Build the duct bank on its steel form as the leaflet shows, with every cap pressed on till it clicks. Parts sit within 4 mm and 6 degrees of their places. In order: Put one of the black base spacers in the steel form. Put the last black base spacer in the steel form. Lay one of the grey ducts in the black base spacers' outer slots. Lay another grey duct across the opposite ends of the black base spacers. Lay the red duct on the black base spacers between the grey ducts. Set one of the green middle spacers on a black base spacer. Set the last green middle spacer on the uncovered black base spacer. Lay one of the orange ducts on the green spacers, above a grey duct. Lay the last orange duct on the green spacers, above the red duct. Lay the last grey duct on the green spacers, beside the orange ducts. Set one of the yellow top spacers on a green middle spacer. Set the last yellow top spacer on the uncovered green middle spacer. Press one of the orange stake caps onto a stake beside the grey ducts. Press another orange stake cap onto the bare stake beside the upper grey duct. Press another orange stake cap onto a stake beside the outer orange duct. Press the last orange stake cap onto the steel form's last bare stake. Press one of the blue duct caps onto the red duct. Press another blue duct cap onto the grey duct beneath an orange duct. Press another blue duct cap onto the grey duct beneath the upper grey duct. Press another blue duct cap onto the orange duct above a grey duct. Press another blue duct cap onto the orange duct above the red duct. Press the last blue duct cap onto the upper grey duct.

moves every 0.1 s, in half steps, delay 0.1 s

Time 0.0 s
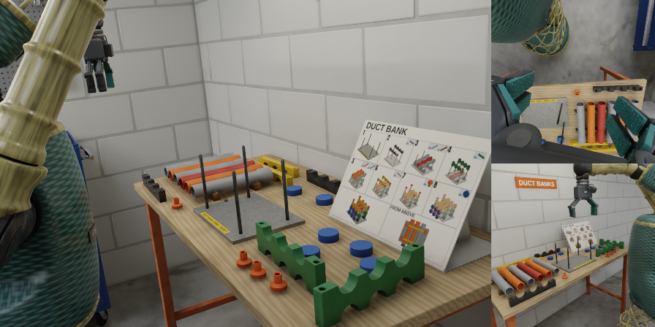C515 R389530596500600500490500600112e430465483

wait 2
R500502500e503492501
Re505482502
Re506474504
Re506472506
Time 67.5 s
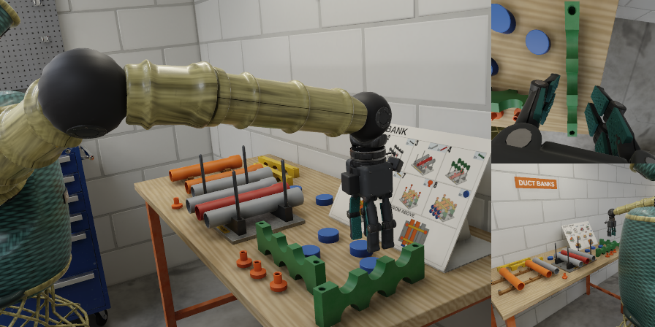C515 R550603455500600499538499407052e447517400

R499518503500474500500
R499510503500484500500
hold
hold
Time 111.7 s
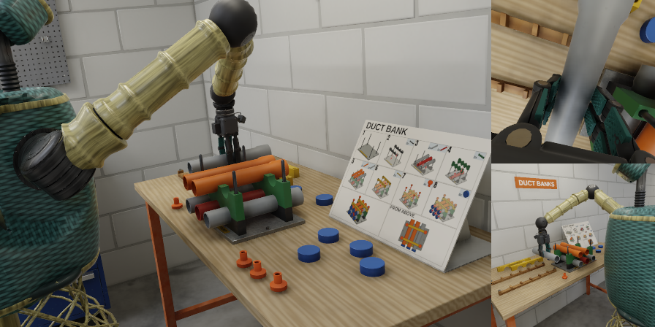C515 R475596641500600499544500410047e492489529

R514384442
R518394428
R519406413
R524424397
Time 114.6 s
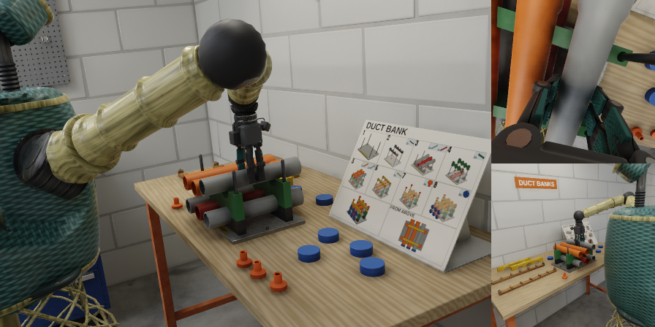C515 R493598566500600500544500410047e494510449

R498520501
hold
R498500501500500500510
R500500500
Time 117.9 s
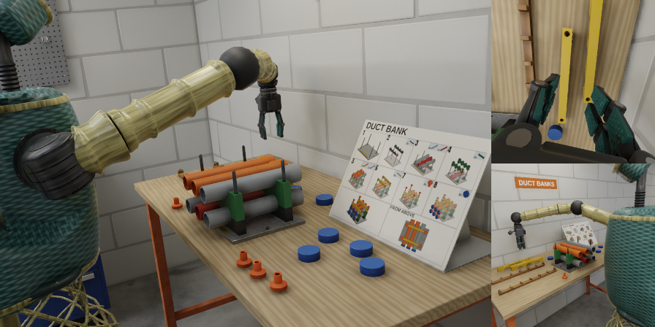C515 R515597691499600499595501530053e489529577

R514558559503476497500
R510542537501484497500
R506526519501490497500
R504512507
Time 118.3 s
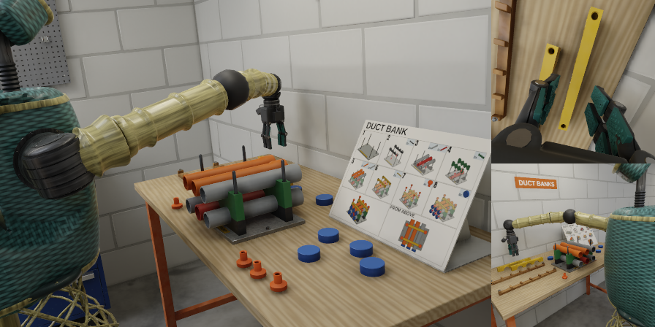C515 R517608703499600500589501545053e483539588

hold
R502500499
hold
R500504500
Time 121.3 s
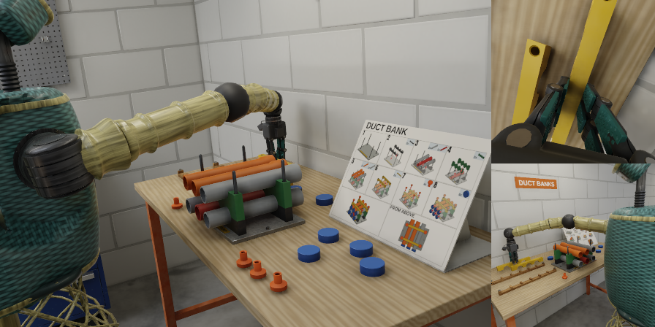C515 R517621704501600500589499546024e484544588

R496454482511494475500
R493446475517490463500
R488436464521486455500
R485432456522482452500
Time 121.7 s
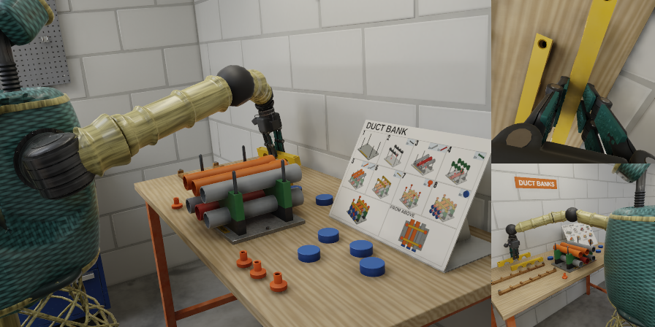C515 R516611699523597511583475550024e490525574

R483432451523476450500
R481432445522472448500
R477430440521468449500
R475432439521464451500e487408418
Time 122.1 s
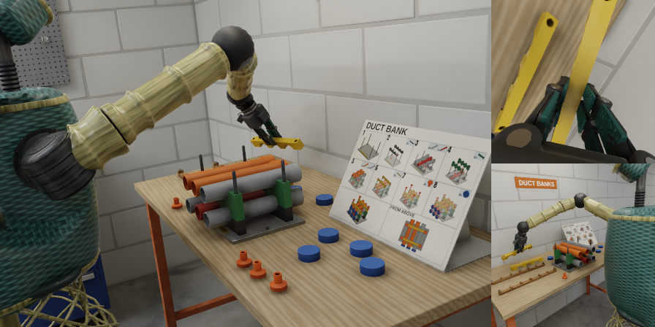C515 R513596688553577535555437556024e489500555

R474436435519460451500e490422415
R473440433516456454500
R472442431512452456500e516468391
R471444427510448456500e524484378
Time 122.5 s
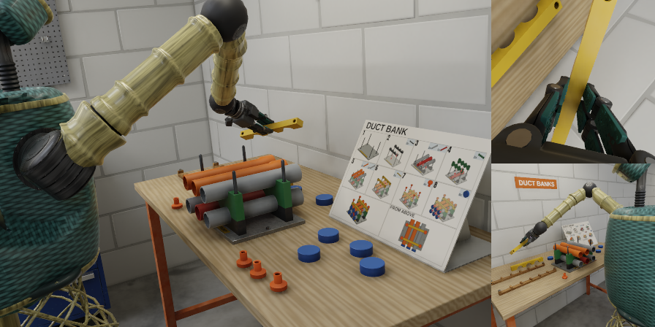C515 R507582673560549563510418556024e489487534

R469446428507446459500
R468446424504444461500
R469450422498442465500
R468452420495442466500
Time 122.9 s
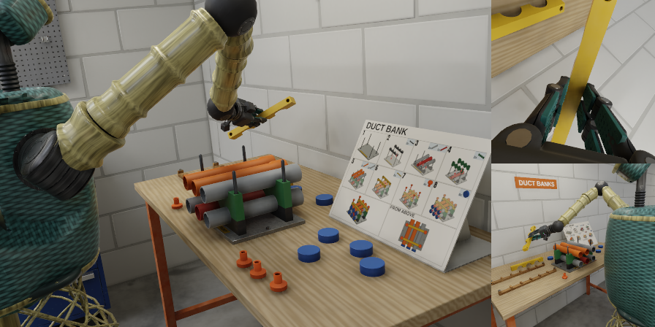C515 R499571657541531586464419546024e495488503

R467454421491440467500
R468458418485440467500
R470460417481442469500
R469464415478444472500
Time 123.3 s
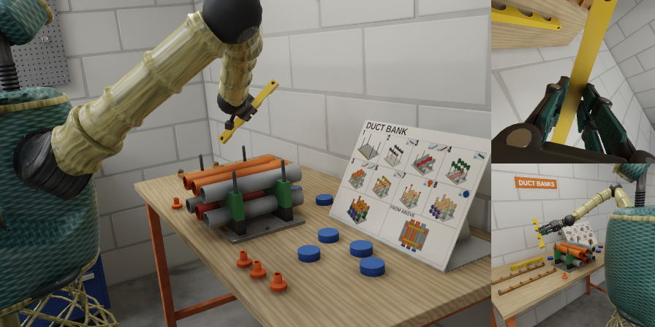C515 R491562638507534594429436528024e492491472

R467466414473446471500
R468470412469446470500
R468476412465448472500
R469482409462450471500
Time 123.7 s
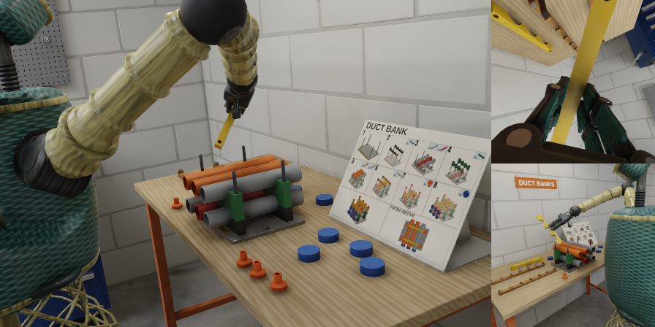C515 R483555618479554581410457505024e484488455

R468490407461454471500
R466500408456456471500
R467512410454458469500e455448505
R468526414453460467500e477472506
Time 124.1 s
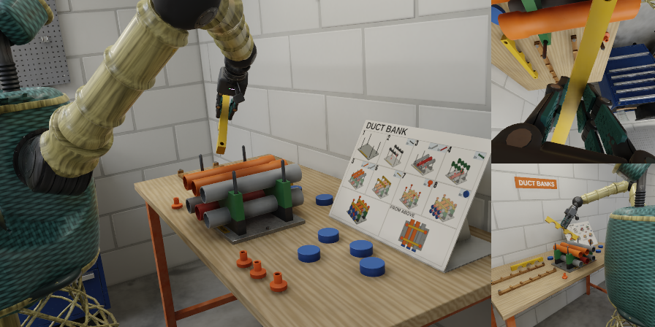C515 R476555597470580551404476483024e473478451

R472540419454464465500e501494508
R477552427456468464500e518506517
R483556444462474469500e526510527
R488552464468480473500e515494539
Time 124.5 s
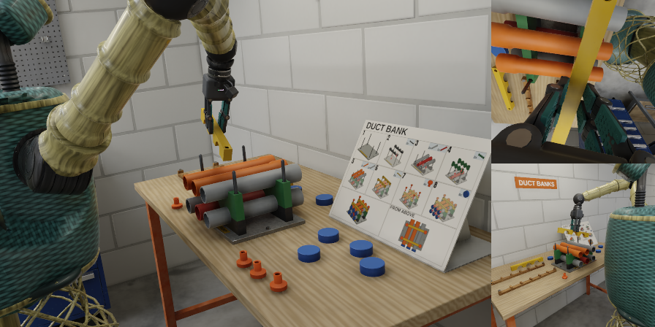C515 R470565579485598516407492464024e476479454

R492538477476486479500e500478542
R494522489485492486500
R496512495491496492500
R499504498497498499500
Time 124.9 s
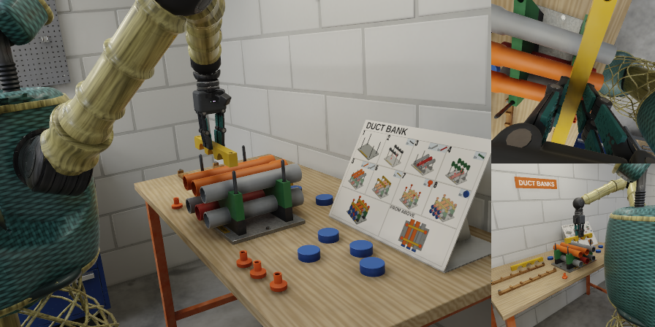C515 R468573573499600499410498457024e475475461

hold
hold
hold
hold
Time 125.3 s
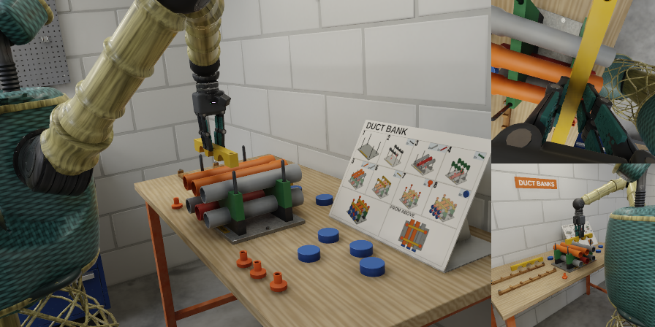C515 R469573573498600499410498456024e475475461

hold
R499500503
hold
R497498503499500498500
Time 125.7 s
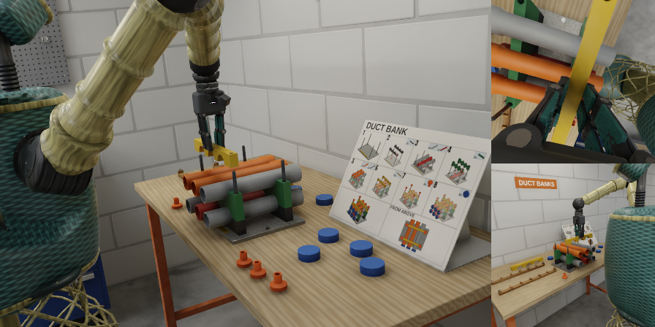C515 R469573574498600499410498456024e475475461

R498498501
hold
R500500500
R500510500502500499500
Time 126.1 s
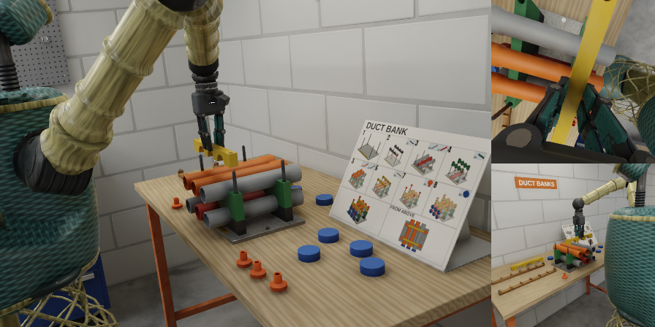C515 R468573574499600498410499456024e475475461

R500520500
R500526500
R498532501
R498544501
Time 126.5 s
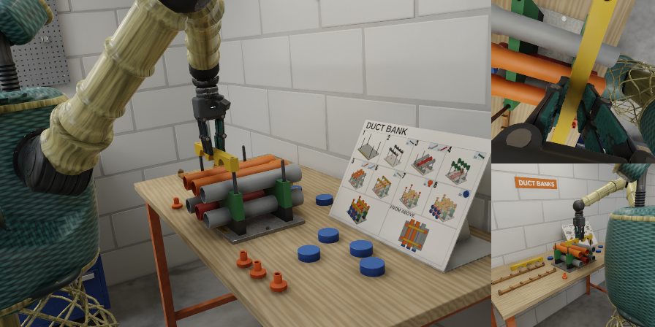C515 R468577574499600499410499456024e476475462

R498552501e520512521
R500548500
R500540500
R498528501
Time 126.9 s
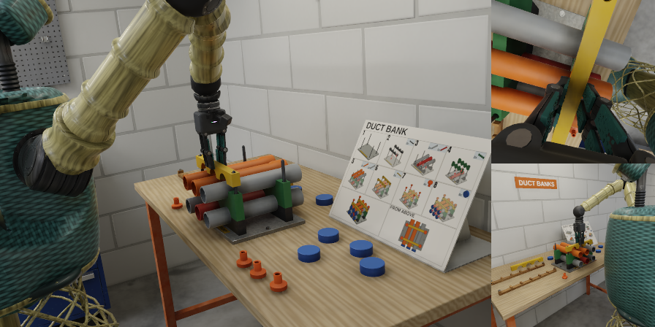C515 R469589573499600499410499456024e480477467

R498518501
R498510501
R498504501500500500511
hold
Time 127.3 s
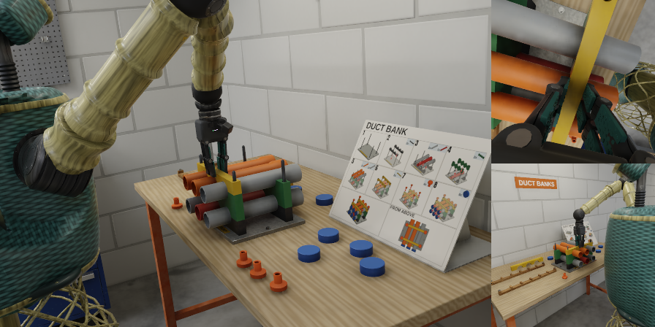C515 R468592574500600499410499456024e481477469

R500500500
hold
hold
hold
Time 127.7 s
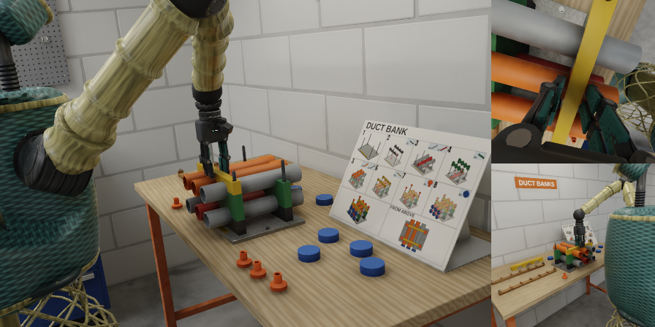C515 R468593573499600499410499456035e481478468

R500484500
R500468500
R499462504
R503462516e496496499
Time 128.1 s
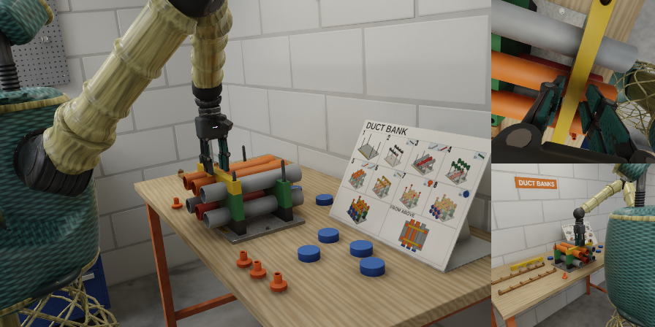C515 R468588573500600499410499456035e479476466

R517448543
R529434566
R536440593
R543456614500500500517e511482602
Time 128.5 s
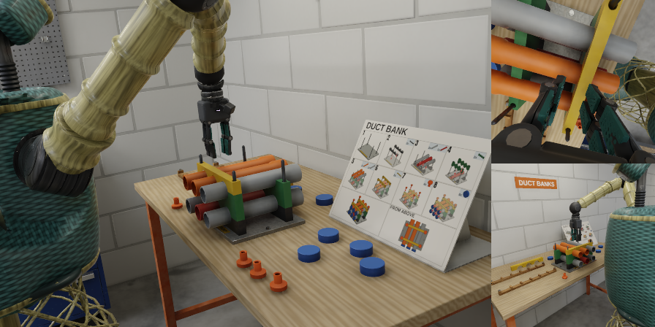C515 R473576584499600499410499456035e478472476

R551480624e518494614
R553500625e520504620
R551514624502502499500e520514622
R549522625e519522623
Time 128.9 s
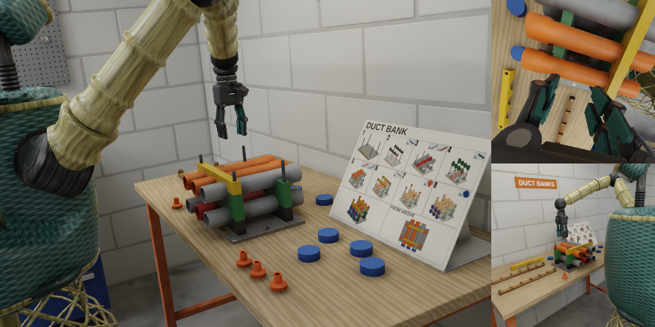C515 R484573611499600498410498457052e482473502

R548532623e518530621
R550538620e515538619
R551544618501502497500e514546616
R549550619e512554616
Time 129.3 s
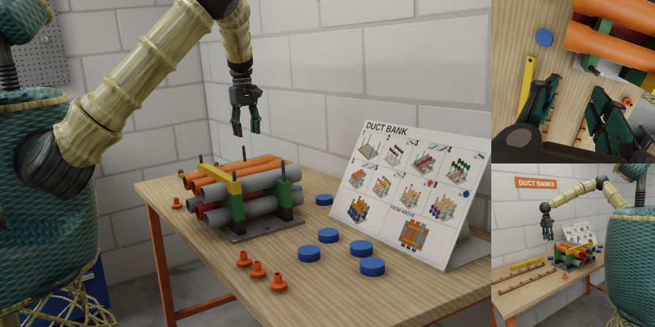C515 R495579637499600498410498457052e486481529

R548560615e509560613
R545568607e507568607
R542574598e505574600
R536576587e503574588
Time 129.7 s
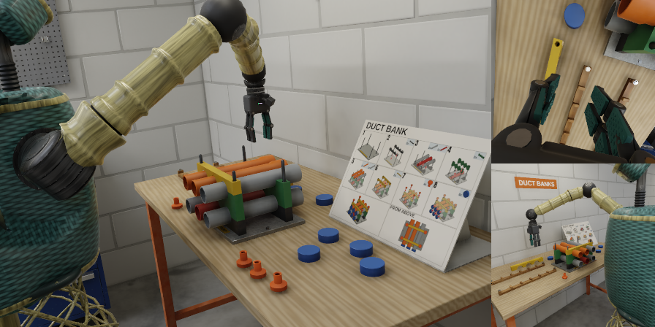C515 R504592662499600498409498458052e487496553

R529572566
R520560546
R513542527501502497500
R507528514
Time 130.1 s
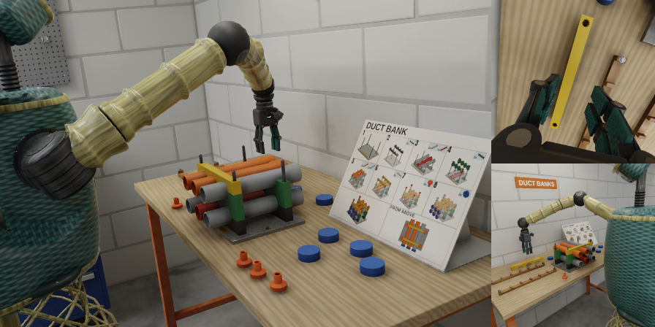C515 R510607675499600498409498458052e487507566

R504514505
R502504499502500499500
hold
R500500500
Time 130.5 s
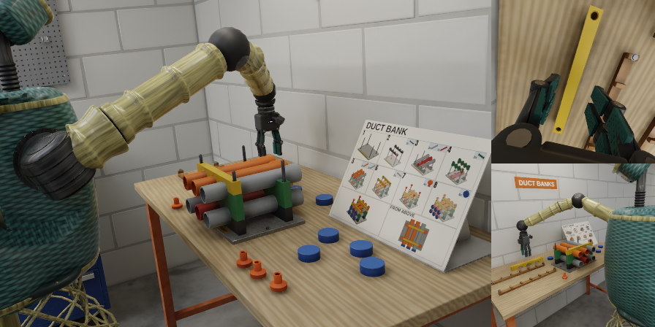C515 R510609676499600499409499458052e487508567

hold
hold
R499500498
hold
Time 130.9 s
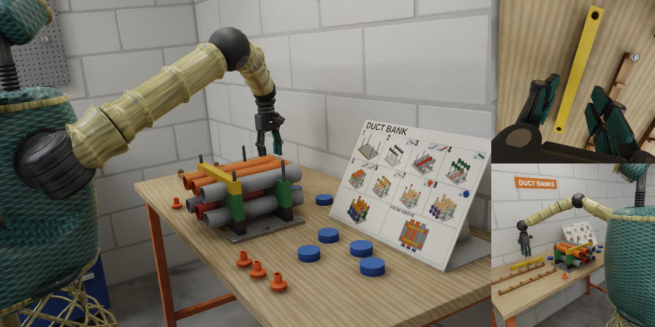C515 R510609677500600499409499458052e487509567

hold
hold
R500514500
R500530500
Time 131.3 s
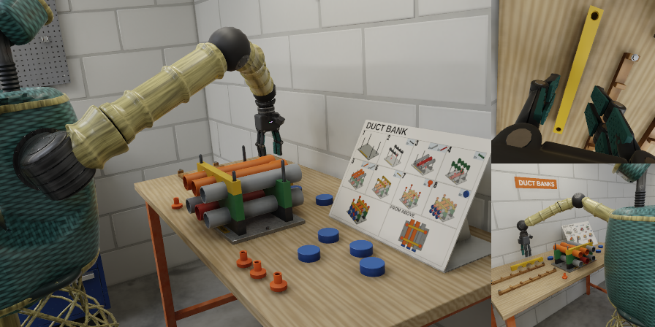C515 R510610676500600499409499458052e488509567

R500546500
R500552500
R498546501e509526508
R500536500e508522504
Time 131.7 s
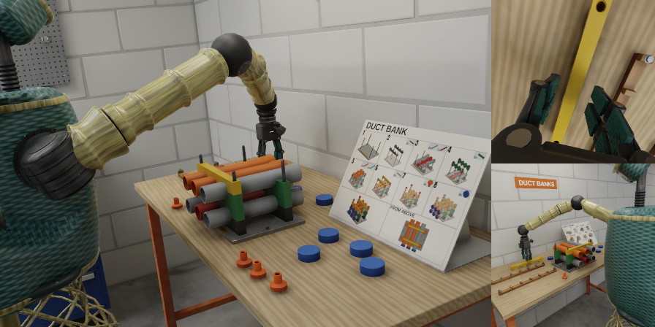C515 R510621676499600499409499458052e489514569

R500526500e503514503
R498518501e501510504
R498508501
hold
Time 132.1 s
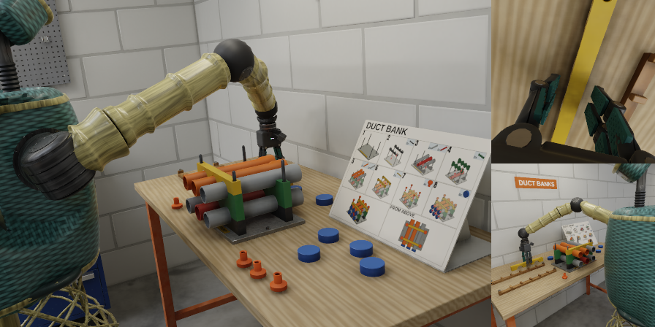C515 R510625676499600499409499458052e489516569

R499500498500500500464
hold
hold
hold
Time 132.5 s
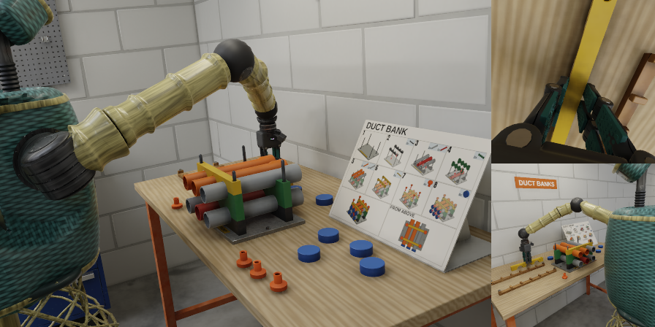C515 R510625676499600499409499458024e489516569

hold
hold
R501482502
R500464500
R499450496
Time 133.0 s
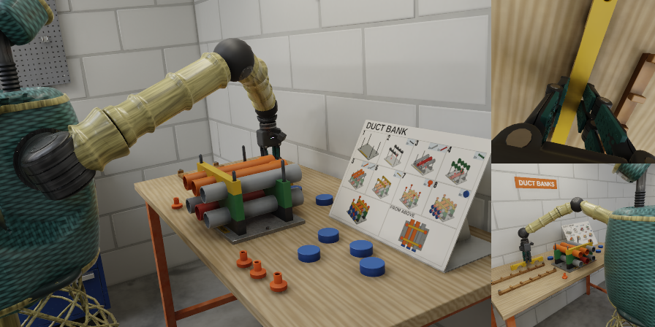C515 R511622676499600499409499458024e489514569

R498442488
R497418473e501452460
R496398457
R495388441
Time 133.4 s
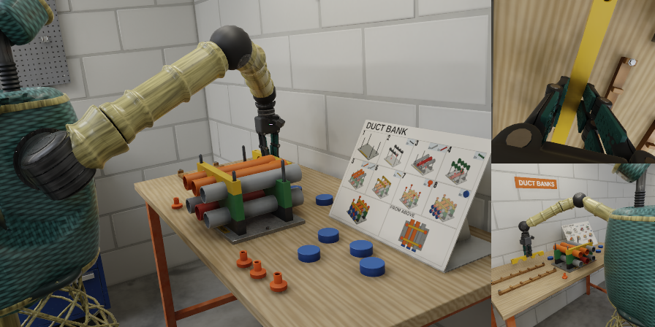C515 R510605671500600499409500458024e488504560

R491390429
R491398417498498501500e500432407
R490406404e502440396
R491420393
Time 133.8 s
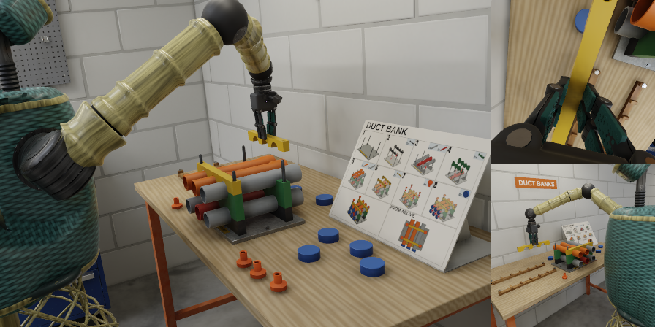C515 R508583653500600499409500458024e488488540

R489432387
R487444380499498503500
R487454375e497470372
R488464373e496480370
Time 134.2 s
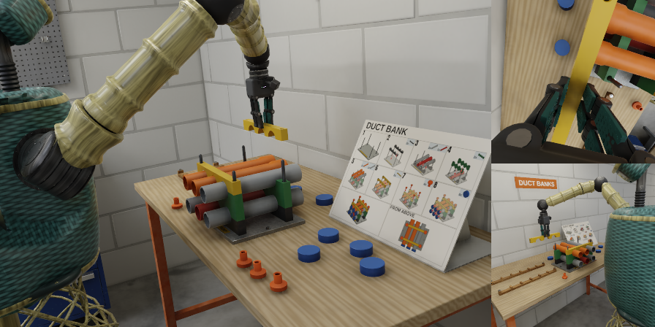C515 R506571631500600500410500457024e487480520

R488474371e493486369
R487488375e492496378
R487504386498498501500e494506388
R490520408e497514412
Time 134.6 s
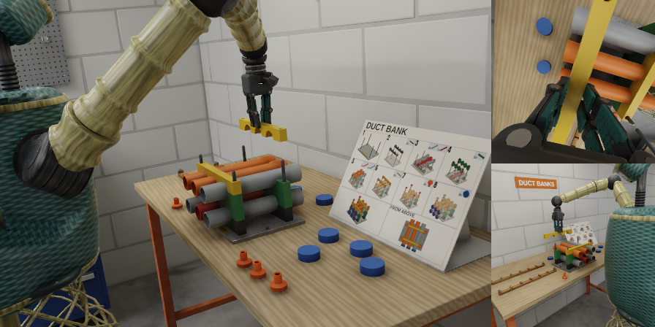C515 R503567601500600500410500456024e485477486

R494530432
R495528460
R497518478
R499508490
